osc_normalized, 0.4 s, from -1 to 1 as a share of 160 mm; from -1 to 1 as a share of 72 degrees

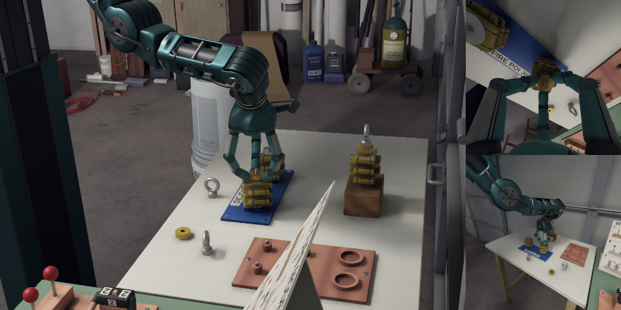R 523 19 90, 0 0 -100, 39 -92 0, 28, tips 0 -19 150, 23 13 153, -18 11 151. Base. Camera 1071 -977 647, -47 78 -42, 87 49 -5

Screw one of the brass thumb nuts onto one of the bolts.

[0.000, 0.000, 0.000, 0.000, 0.000, 0.000, 0.66, 0.000, -0.010, 0.003, -0.026, -0.009, -0.010, 0.020, -0.009, -0.004, 0.000, 0.000, 0.000]
